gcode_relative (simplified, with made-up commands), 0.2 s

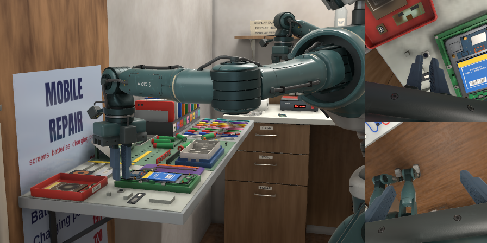R 346 -348 1101, 1 0 -100, 0 -100 0, 110. L 432 481 944, 0 1 -100, -36 -93 -1, 13. Base. Camera -188 1239 1230, 51 -84 -17, -86 -52 -1

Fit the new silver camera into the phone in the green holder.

T2 G91 G1 X-0.2 Y-0.2 Z-0.4 A0.0 B0.1 C-0.7 S13.1
